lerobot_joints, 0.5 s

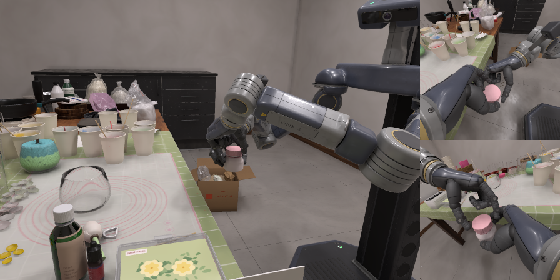R joints 39 54 -64 104 54 -55 65, 539 1 39, 4 81 -59, 100 0 6, 47, tips 16 15 124, 25 78 125, 6 77 125, -10 43 56, -22 42 51. L joints 22 88 -67 57 115 -82 -10, 541 8 82, -45 -29 -84, -54 84 0, 36, tips 15 -12 124, 16 -82 125, 6 -44 73, -10 -40 63, -22 -39 59. Torso joints 303. Camera 805 706 321, -26 -92 -28, -96 26 2
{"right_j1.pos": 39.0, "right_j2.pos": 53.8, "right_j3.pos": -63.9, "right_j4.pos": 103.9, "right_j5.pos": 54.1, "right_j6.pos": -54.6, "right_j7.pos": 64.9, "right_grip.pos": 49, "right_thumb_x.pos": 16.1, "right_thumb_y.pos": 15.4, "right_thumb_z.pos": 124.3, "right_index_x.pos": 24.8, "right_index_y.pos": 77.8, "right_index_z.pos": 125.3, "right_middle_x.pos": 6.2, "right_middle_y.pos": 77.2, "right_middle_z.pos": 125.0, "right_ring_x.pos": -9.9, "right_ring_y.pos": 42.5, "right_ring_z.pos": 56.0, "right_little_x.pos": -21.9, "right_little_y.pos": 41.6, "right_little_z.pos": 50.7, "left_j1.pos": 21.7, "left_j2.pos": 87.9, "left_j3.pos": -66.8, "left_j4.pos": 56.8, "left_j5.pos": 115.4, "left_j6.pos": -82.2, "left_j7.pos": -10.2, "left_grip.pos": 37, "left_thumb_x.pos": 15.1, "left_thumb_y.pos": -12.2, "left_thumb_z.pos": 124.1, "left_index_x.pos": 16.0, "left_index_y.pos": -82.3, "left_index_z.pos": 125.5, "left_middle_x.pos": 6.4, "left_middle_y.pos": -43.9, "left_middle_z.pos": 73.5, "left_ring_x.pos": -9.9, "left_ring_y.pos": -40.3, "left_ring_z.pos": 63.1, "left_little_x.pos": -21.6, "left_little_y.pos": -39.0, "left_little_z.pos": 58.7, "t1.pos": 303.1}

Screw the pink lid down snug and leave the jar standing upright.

{"right_j1.pos": 38.9, "right_j2.pos": 53.8, "right_j3.pos": -64.1, "right_j4.pos": 103.9, "right_j5.pos": 53.9, "right_j6.pos": -54.6, "right_j7.pos": 64.9, "right_grip.pos": 34, "right_thumb_x.pos": 18.8, "right_thumb_y.pos": 50.3, "right_thumb_z.pos": 114.4, "right_index_x.pos": 22.5, "right_index_y.pos": 59.5, "right_index_z.pos": 121.8, "right_middle_x.pos": 5.9, "right_middle_y.pos": 60.0, "right_middle_z.pos": 119.5, "right_ring_x.pos": -10.0, "right_ring_y.pos": 42.7, "right_ring_z.pos": 55.7, "right_little_x.pos": -21.5, "right_little_y.pos": 41.7, "right_little_z.pos": 50.6, "left_j1.pos": 33.8, "left_j2.pos": 101.1, "left_j3.pos": -78.9, "left_j4.pos": 89.7, "left_j5.pos": 89.6, "left_j6.pos": -59.8, "left_j7.pos": 52.5, "left_grip.pos": 40, "left_thumb_x.pos": 15.0, "left_thumb_y.pos": -12.3, "left_thumb_z.pos": 124.1, "left_index_x.pos": 14.2, "left_index_y.pos": -86.5, "left_index_z.pos": 124.6, "left_middle_x.pos": 6.4, "left_middle_y.pos": -44.0, "left_middle_z.pos": 73.7, "left_ring_x.pos": -9.9, "left_ring_y.pos": -40.2, "left_ring_z.pos": 66.0, "left_little_x.pos": -21.4, "left_little_y.pos": -39.2, "left_little_z.pos": 59.5, "t1.pos": 303.4}
